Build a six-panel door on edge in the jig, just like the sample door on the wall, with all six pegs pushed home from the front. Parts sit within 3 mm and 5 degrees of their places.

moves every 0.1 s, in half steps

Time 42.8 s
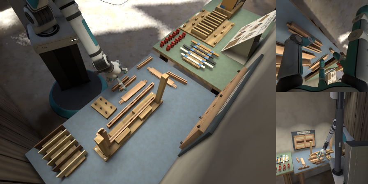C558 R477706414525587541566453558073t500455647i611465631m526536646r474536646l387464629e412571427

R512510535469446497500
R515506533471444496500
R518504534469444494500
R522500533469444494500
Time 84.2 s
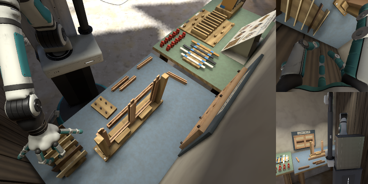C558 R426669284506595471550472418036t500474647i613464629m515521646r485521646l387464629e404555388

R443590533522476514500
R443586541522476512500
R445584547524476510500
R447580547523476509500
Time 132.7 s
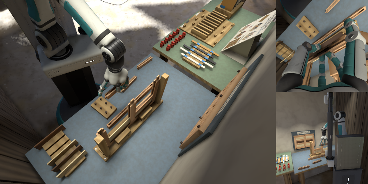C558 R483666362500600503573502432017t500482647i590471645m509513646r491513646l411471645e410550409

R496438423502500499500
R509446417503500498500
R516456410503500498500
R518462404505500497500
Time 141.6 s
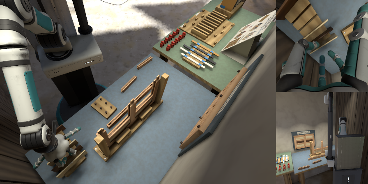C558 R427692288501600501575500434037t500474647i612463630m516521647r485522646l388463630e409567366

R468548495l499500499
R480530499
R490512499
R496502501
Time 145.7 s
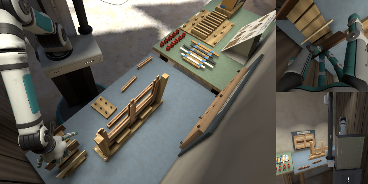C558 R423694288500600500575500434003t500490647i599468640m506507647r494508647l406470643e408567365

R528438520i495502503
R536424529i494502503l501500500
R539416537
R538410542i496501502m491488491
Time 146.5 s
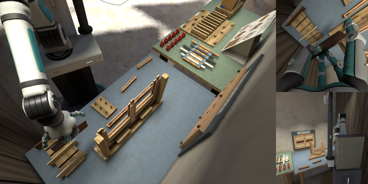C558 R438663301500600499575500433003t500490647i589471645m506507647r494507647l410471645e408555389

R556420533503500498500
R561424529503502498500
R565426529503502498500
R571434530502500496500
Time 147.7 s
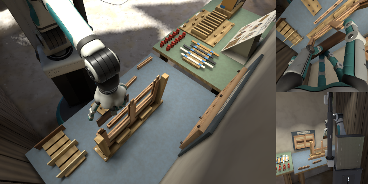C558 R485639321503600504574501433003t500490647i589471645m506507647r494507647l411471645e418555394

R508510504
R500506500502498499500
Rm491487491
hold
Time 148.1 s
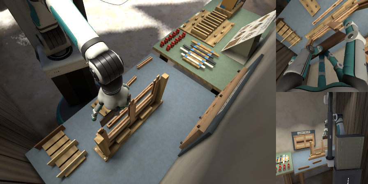C558 R486641321503600505575501433003t500490647i589471645m506507647r494507647l411471645e419555393

R497496502
hold
hold
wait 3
R496498501t499513493m491487490
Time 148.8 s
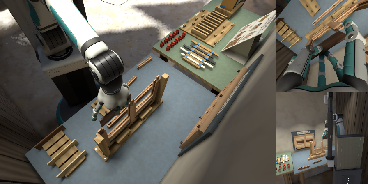C558 R486640322503600505575501433003t500490647i589471645m506507647r494507647l411471645e419555393

hold
R496498501
hold
hold
R494514502499502498500
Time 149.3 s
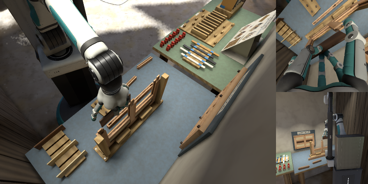C558 R486641321503600505575501433003t500490647i589471645m506507647r494507647l411471645e419555393

R492530503501502497500
R492536503
R496534501
R500528500
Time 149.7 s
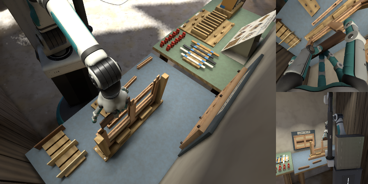C558 R485647322504600505574500433003t500490647i589471645m506507647r494507647l411471645e419556393

R503518498
R501512497
R496508501
R495504503t499514492r506491494
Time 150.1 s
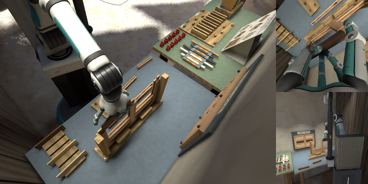C558 R486651321504600505574500433003t500490647i589471645m506507647r494507647l411471645e420556391

R497500502
hold
hold
Rt499513492m490486490
hold
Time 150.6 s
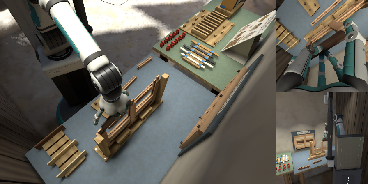C558 R486652321504600505574500433003t500490647i589471645m506507647r494507647l411471645e420556391

Rt499513492
Rt499513492
R497500502t499513492
R497514502t499513492
R498530501t499513492m490486489
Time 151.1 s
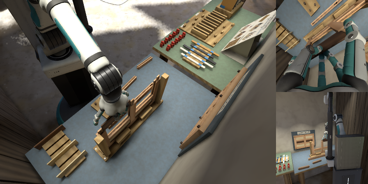C558 R486654322504600505574500433003t500490647i589471645m506507647r493507647l411471645e420556391

R497552499t499513492
R497566499t499513492
R498574501498500501500t499513492
R497574502t498513492
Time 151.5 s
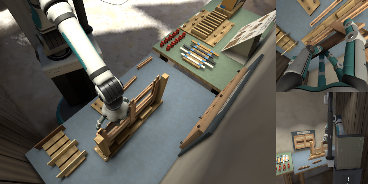C558 R486667321504600505574501433003t500490647i589471645m506507647r493507647l411471645e424559387

R497566502t498514492
R497558502500498500500t498514492
R498544501t498513492
R498530501t498514492
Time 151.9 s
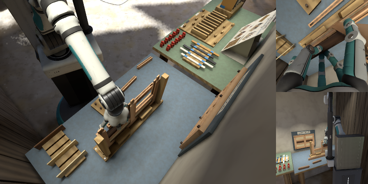C558 R486680321503600505575501434003t500490647i589471645m505507647r493507647l411471645e427562383

R497518502t498514492
R497510502t498514492
R498504501t498514492
Rt498514492r506492494
Rt498514492
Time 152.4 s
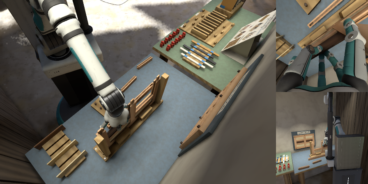C558 R486683321503600505575501433003t500490647i589471645m505507647r493507647l411471645e428563382

Rt498513492
Rt498513492
Rt498514492
Rt498513492
Rt498513492
Rt498510494m493489492r505494496
Rt499504499m498496498r502498499
R496496501t500499500m500501500r500501500
hold
R498496501m500500499r499501499
R498486501t500500499m500500499
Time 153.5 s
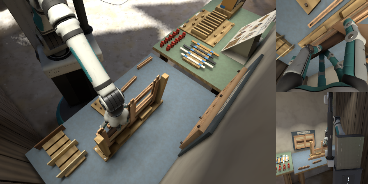C558 R486682321503600505575501433007t500488648i589471645m507509648r492509648l411471645e428563382

R498472501t500497499m502502499r498502499
R497448499t500493499i508498496m504506499r497505500l492497496
R497428499t500491499i513496492m507509499r496507500l485495491
R497410499t500490500i513496492m507510500r495509500l484495490
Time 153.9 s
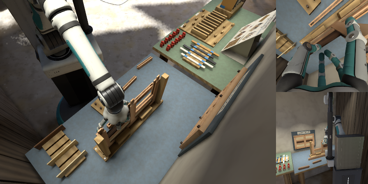C558 R486673321503600504575501433018t500482646i595469642m510513646r490513647l404469642e425560386

R496398501t500492500i513496491m506508500r495508500l486496490
R490400499i511496492l490497493
R480414499i509497493l493498494
R462442497i506498495
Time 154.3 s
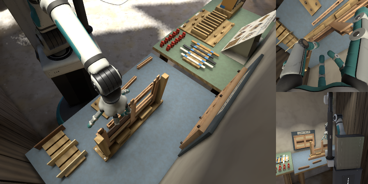C558 R485655321503600504575500433034t500474646i608465633m515520646r485520647l390464632e420556392

R441468494498502501500l498499498
R419498494
R404518497497500499500
R400532497
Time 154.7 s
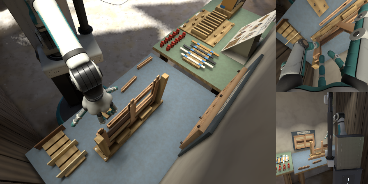C558 R469651320503600503574500433036t500474646i613463629m516521646r485521647l388463629e412553397

R403538495498500501500
R409544486
R412548480497502502500
R415556473
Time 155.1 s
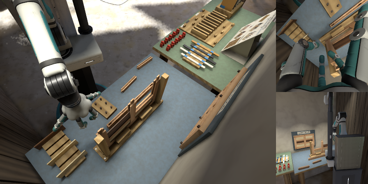C558 R452659318503600502574499433036t500474646i613463629m516521646r485521647l388463629e407552398

R415558470
R416558472498500501500
R415558477
R414558483497500502500
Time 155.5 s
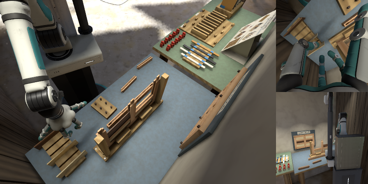C558 R432673312503600501574499432036t500474646i613463629m516521646r485521647l388463629e405553391

R410558488
R409556494
R409558501
R410556505
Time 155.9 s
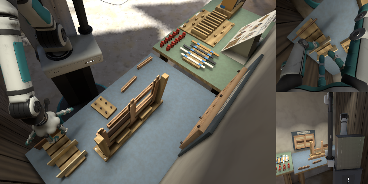C558 R413686310502600501574499433036t500474646i613463629m516521646r485521647l388463629e401556385

R413556510498500504500
R421548515
R433542516
R451528513
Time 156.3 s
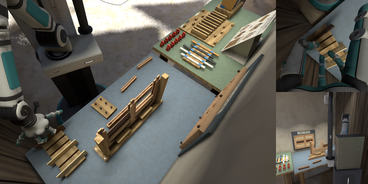C558 R396697312501600500574499433036t500474646i613463629m516521646r485521647l388463629e396558380

R469518511
hold
R495500503
R499498503500498500500
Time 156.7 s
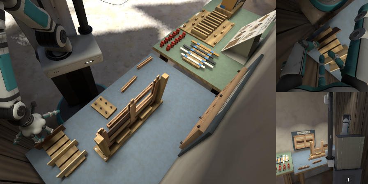C558 R392699314501600500574499433036t500474646i613463629m516521646r485521647l388463629e395558379

hold
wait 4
R500500500
hold
hold
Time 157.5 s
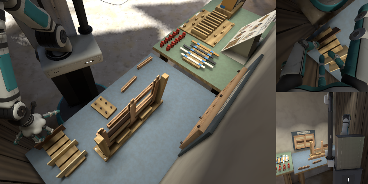C558 R392700314501600500574499433036t500474646i613463629m516521646r485521647l388463629e395558378

hold
R499514503t500503501m498498501r503497500
R499530503t500504501m497497501r503496500
R501544502501500502500t500505500m497497500r503496500
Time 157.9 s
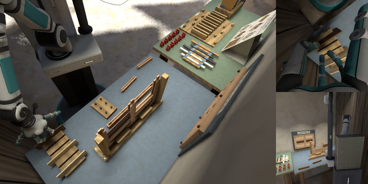C558 R392704314501600500574499433030t500477647i613463629m514519647r487518647l388463629e395560376

R501548502t500506500m496495500r503495500
R501546502t500506500m497495500r503495500
R499538503t500506500m497495500r504495500
R499528503t500506499m496495499r504495499
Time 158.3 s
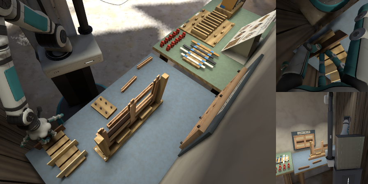C558 R392713314500600501574500433017t500484647i613463629m510514647r490513647l388463629e395564368

R498518501t500506499m496495499r504495499
R498508501t500505500m497495500r504495500
Rt500504500m497496500r503496500
R499498503m497496500r503496500
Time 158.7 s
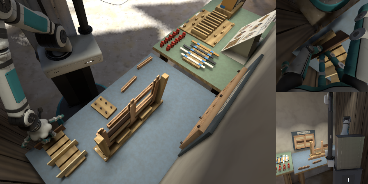C558 R392715314500600500574500433007t500489647i613463629m507510647r493509648l388463629e395566366

Rt500499499m496495499r500500499
Rt500502499m497496500r502498498
Rt500507496i499500501m496495496r505494496l501501501
R498486501t500513494i496501503m494492493r508491494l506502505
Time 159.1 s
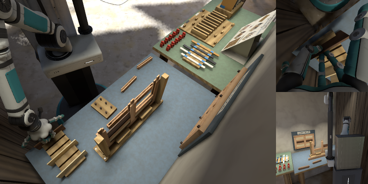C558 R392715314500600500574500433005t500489647i612463630m506508648r493508647l388464630e395566367

R498470501t500515492i493502506m492490491r509489492
R499444503i494502505l506502505
R499428503t500513492i494502505r508489492l506502505
R500426500i494502505l506502505
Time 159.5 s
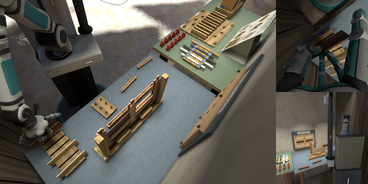C558 R392705314500600500574500433004t500491647i606465635m506508647r494508647l395466635e395560375

R500438500i494502505l506502504
R500462500i494502504l506502504
Ri497501502l506502504
Rl507502504
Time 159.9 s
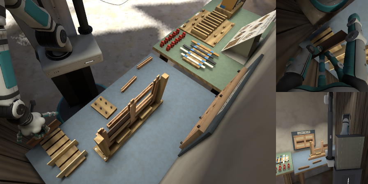C558 R392697314500600500574500433003t500491646i599468641m506508647r494508647l403468641e395557381

Ri498501501r509489492l507502504
R501498502
R510494501i497501502l504501502
R522486497i497501502l503501501
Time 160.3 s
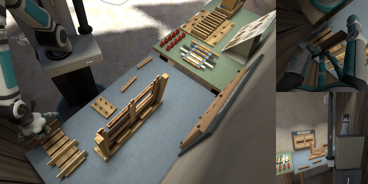C558 R393696314500600500574500433003t500491646i597469642m506508647r494508647l408470644e396557381

R540474492
R560464489
R578454491
R588450494500500500500
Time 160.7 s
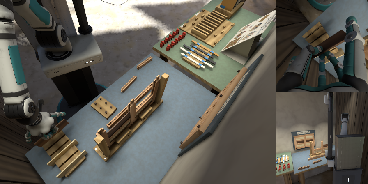C558 R408688311500600500574500433003t500491646i594469643m506508647r494508647l411471645e400556384

R593446498
R594446504
R592444511m491491492r509488491
R590444516
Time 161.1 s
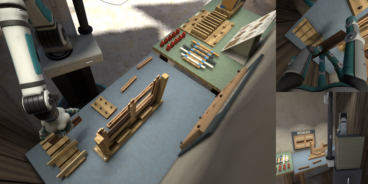C558 R428677312499600500574501433003t500491646i594469643m506508647r494508647l411471645e405554390

R588444520500500500500
R587444526
R584444533
R583442538
